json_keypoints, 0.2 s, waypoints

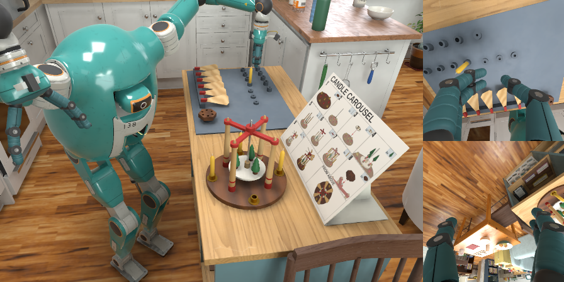R 334 -387 339, 34 0 -94, 0 100 0, 126, tips 0 -75 146, 12 74 147, -12 74 147. L 296 564 168, -2 -2 -100, 46 -89 1, 25, tips 0 22 145, 12 -20 147, -12 -20 147. Base. Camera 901 -633 728, -46 66 -60, 82 58 1
{"right": {"points": [292.3, -387.0, 451.6, 333.8, -459.8, 338.9, 333.3, -313.7, 339.0], "thumb": [0.0, -74.9, 145.6], "index": [11.5, 73.7, 146.7], "middle": [-11.5, 73.6, 146.7]}, "left": {"points": [297.6, 565.8, 287.9, 305.8, 543.8, 168.1, 285.2, 583.3, 167.7], "thumb": [0.0, 21.5, 145.4], "index": [11.5, -20.1, 146.6], "middle": [-11.5, -20.0, 146.5]}, "base": [0.0, 0.0, 0.000]}

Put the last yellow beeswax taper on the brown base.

{"right": {"points": [292.6, -386.9, 451.5, 334.0, -459.8, 338.8, 333.5, -313.7, 338.9], "index": [11.5, 73.6, 146.8]}, "left": {"points": [260.1, 608.3, 273.9, 269.4, 587.2, 154.0, 248.9, 626.8, 153.8], "thumb": [0.0, 21.0, 145.4], "index": [11.5, -20.3, 146.6], "middle": [-11.5, -20.7, 146.3]}, "base": [-0.1, 0.0, 0.000]}
